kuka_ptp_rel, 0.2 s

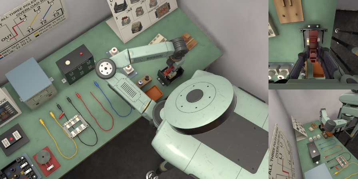R joints -1 106 76 133 69 89 -24, 345 -310 101, 0 0 -100, -94 33 0, 23. Torso joints 618. Base. Camera 180 390 1623, 17 -30 -94, -84 -54 2

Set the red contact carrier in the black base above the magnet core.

PTP_REL {A1 0.09, A2 -0.44, A3 1.26, A4 0.44, A5 1.17, A6 -0.70, A7 -0.20}
GRIP(14.8)
